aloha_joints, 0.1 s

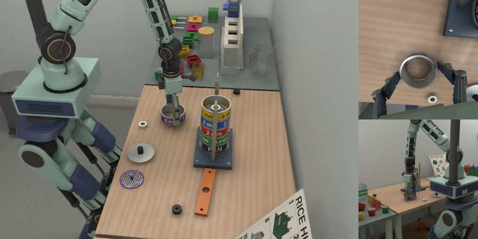R joints -34 40 -18 127 40 18 -38, 383 116 30, 0 0 -100, 35 -94 0, 114. Torso joints 355. Base. Camera 568 -1011 934, -11 76 -64, 99 12 -2
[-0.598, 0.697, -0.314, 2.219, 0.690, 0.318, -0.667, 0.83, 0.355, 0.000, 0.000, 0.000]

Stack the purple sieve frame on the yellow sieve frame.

[-0.598, 0.698, -0.314, 2.219, 0.690, 0.318, -0.667, 0.54, 0.355, 0.000, 0.000, 0.000]
